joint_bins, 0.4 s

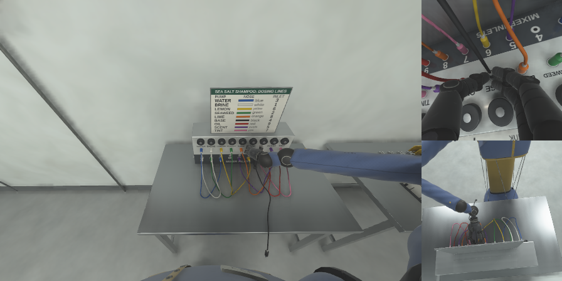R joints 67 61 -100 120 -12 -61 35, 784 -299 1037, 79 -4 -61, 24 94 25, 3, tips 0 -16 176, 15 9 177, -15 10 177. Torso joints 924. Base. Camera 134 -10 1745, 73 -1 -68, -1 -100 -1

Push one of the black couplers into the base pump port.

127 130 127 132 132 126 125 13 128 122 129 128 131 128 128 132 129 128 128 128 128
